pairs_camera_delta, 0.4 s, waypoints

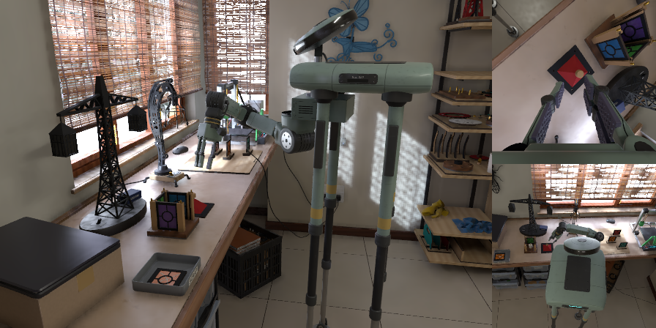R -158 -2 1469, -19 98 -4, -74 -17 -65, 35. Base. Camera 1370, -1 -96 -29

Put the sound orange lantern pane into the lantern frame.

position x=+15 y=-39 z=+150 rotation rx=+3.1 ry=+12.6 rz=-1.3 | base forward=+0 left=+0 turn_left=+0.0
